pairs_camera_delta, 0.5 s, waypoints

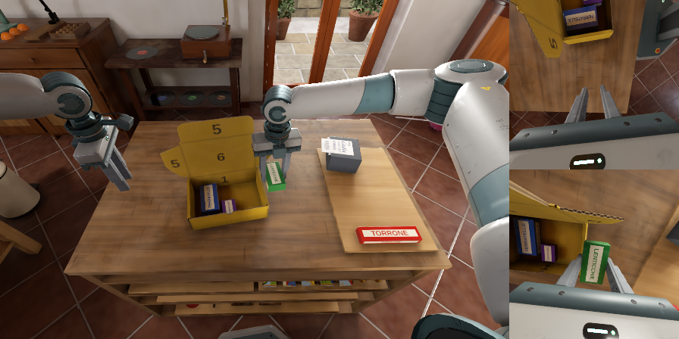R 60 19 731, 1 66 75, 98 -14 11, 54. L -353 31 628, 0 66 75, 19 74 -65, 30. Base. Head -9 49. Camera 686, 0 -66 -75

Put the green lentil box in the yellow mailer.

R: position x=-102 y=+1 z=+10 rotation rx=+0.4 ry=-0.9 rz=-0.3 grip=-3 | L: position x=-1 y=+1 z=+0 | base forward=+0 left=+0 turn_left=+0.0 | head pan=-0.1 tilt=-0.1
